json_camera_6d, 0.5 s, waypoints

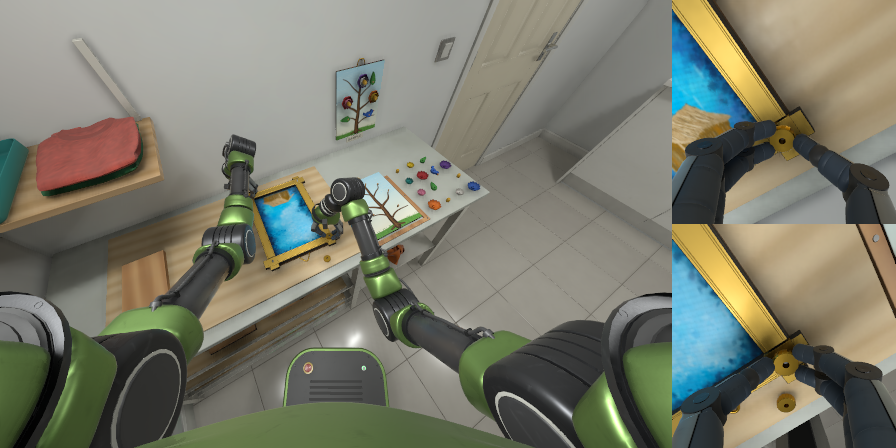R -27 37 806, 5 57 82, 100 -1 -6, 17, tips 0 -17 145, 12 17 146, -12 17 146. L -363 -122 916, 5 59 81, -98 -15 16, 16, tips 0 17 143, 12 -16 145, -12 -15 145. Base. Head 0 55. Camera 1538, 0 -57 -82
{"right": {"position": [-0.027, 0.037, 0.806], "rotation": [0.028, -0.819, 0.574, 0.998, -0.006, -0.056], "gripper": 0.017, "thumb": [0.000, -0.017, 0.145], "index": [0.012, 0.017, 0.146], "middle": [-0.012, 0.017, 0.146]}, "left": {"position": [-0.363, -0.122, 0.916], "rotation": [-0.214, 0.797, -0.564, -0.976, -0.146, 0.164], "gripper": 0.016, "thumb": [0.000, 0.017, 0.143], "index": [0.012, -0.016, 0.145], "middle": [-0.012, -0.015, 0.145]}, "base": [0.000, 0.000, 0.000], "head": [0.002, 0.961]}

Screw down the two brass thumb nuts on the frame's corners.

{"right": {"position": [-0.028, 0.036, 0.806], "rotation": [0.680, -0.603, 0.417, 0.733, 0.536, -0.419], "gripper": 0.019, "thumb": [0.000, -0.019, 0.145], "index": [0.012, 0.018, 0.146], "middle": [-0.012, 0.019, 0.146]}, "left": {"position": [-0.364, -0.123, 0.916], "rotation": [-0.799, 0.491, -0.346, -0.600, -0.635, 0.486], "gripper": 0.018, "thumb": [0.000, 0.019, 0.144], "index": [0.012, -0.018, 0.146], "middle": [-0.012, -0.017, 0.145]}, "base": [0.000, 0.000, 0.000], "head": [0.001, 0.960]}
